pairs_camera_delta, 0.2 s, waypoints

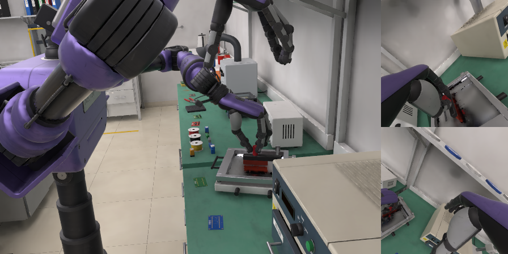R 150 -192 952, 7 94 33, 100 -8 2, 168, tips 26 -19 216, 37 182 218, 7 183 219, -22 184 213, -49 181 180. L 259 81 1399, 24 93 27, -93 14 33, 7, tips 26 -63 216, 38 -97 220, 6 -97 220, -22 -92 213, -48 -95 191. Camera 1538, -7 -94 -33

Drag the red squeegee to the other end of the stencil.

R: position x=+1 y=+1 z=+0 | L: position x=-7 y=+11 z=-28 rotation rx=+0.1 ry=+0.2 rz=+0.1 grip=-7 thumb thumb_x=+4 thumb_y=-31 thumb_z=-11 index index_x=-2 index_y=+19 index_z=-7 middle middle_x=+1 middle_y=+10 middle_z=-5 ring ring_x=+0 ring_y=+0 ring_z=+0 little little_x=+0 little_y=+0 little_z=+0
